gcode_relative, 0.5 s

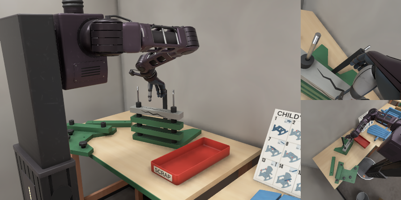R 478 102 978, 0 0 -100, 96 27 0, 74, tips 13 -4 105, 18 83 105, 3 83 106, -11 83 102, -23 81 89. Base. Camera -337 -806 1290, 63 73 -26, 75 -66 -4

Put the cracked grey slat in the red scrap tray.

G91 G1 X-3.3 Y-4.2 Z-20.0 A0.2 B-0.4 C1.1 S74.5
